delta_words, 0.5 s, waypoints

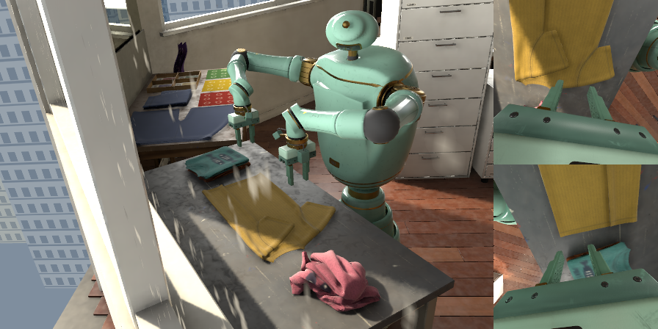R -61 701 1522, 0 100 -1, -88 0 -47, 46. L 110 701 1204, 0 100 -1, 88 0 47, 47. Base. Camera 1676, -4 47 88, 100 8 0

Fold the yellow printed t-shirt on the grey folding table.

R right 11 down 38 away 3 tipaway 0 close 5 L right 29 down 39 away 18 tipaway 0 close 6 B500500500
